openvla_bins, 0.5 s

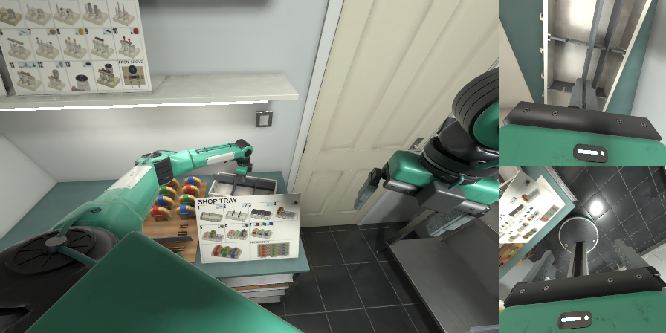R 272 90 318, 0 73 68, 90 30 -32, 110. L -33 70 928, -1 73 69, 19 -67 71, 3. Base. Head 26 43. Camera 808, 0 -73 -68

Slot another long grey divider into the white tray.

128 128 128 128 128 128 255 129 132 132 128 128 128 1 128 128 128 128 128
